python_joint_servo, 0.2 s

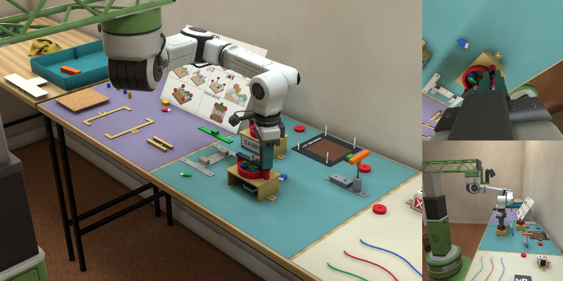R joints -33 80 100 123 -76 -87 -59, 622 -158 110, 0 0 -100, -53 -85 0, 13. Torso joints 460. Base. Camera -407 -1126 934, 57 67 -47, 75 -66 -3
arm.servo_j([-0.581, 1.402, 1.745, 2.148, -1.331, -1.520, -1.031])
arm.gripper.move(0.013)
torso.move(0.460)
base.move(0.000, 0.000, 0.000)

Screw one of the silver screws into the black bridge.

arm.servo_j([-0.591, 1.354, 1.717, 2.147, -1.308, -1.570, -1.495])
